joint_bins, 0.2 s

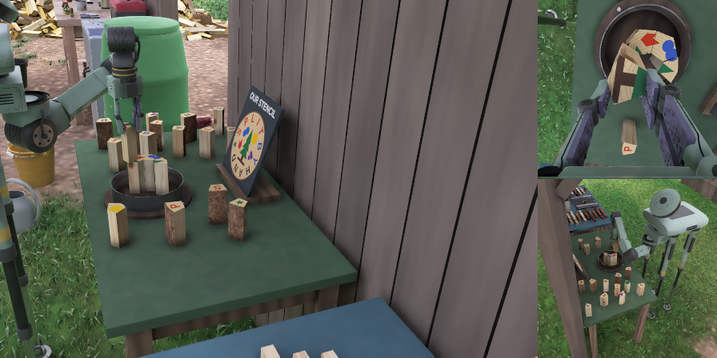R joints -33 108 49 120 52 113 157, 482 -163 248, 0 0 -100, 98 19 0, 37. Torso joints 585. Base. Camera 231 -1570 775, 40 80 -44, 90 -43 4

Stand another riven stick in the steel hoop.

133 127 130 127 131 128 134 66 128 128 128 128
